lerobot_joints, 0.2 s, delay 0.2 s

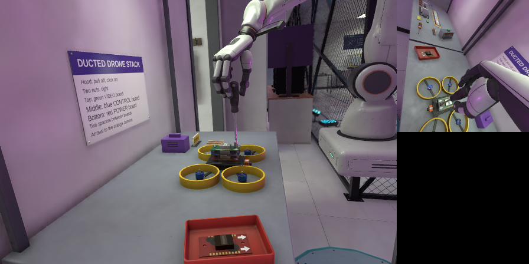R joints 7 -13 123 22 62 -92, 490 70 1144, 2 -1 -100, 65 76 1, 46, tips 21 33 176, 34 100 178, 9 101 178, -14 58 93, -30 56 84. Torso joints 562. Base. Camera 383 887 1215, 28 -93 -25, -96 -27 -8
{"j1.pos": 7.1, "j2.pos": -13.5, "j3.pos": 123.2, "j4.pos": 21.8, "j5.pos": 62.2, "j6.pos": -92.4, "grip.pos": 34, "thumb_x.pos": 21.3, "thumb_y.pos": 32.8, "thumb_z.pos": 176.5, "index_x.pos": 33.7, "index_y.pos": 100.1, "index_z.pos": 177.9, "middle_x.pos": 9.1, "middle_y.pos": 100.7, "middle_z.pos": 177.6, "ring_x.pos": -14.3, "ring_y.pos": 57.5, "ring_z.pos": 93.3, "little_x.pos": -30.4, "little_y.pos": 55.6, "little_z.pos": 84.5, "t1.pos": 562.0, "forward.pos": 0.0, "left.pos": 0.0, "turn_left.pos": 0.0}

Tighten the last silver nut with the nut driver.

{"j1.pos": 8.6, "j2.pos": 0.7, "j3.pos": 109.1, "j4.pos": 11.6, "j5.pos": 91.1, "j6.pos": -133.0, "grip.pos": 32, "thumb_x.pos": 21.3, "thumb_y.pos": 35.8, "thumb_z.pos": 176.5, "index_x.pos": 33.7, "index_y.pos": 97.6, "index_z.pos": 177.9, "middle_x.pos": 9.1, "middle_y.pos": 98.2, "middle_z.pos": 177.6, "ring_x.pos": -14.4, "ring_y.pos": 57.5, "ring_z.pos": 93.0, "little_x.pos": -30.0, "little_y.pos": 55.9, "little_z.pos": 83.9, "t1.pos": 562.0, "forward.pos": 0.1, "left.pos": -0.2, "turn_left.pos": 0.0}
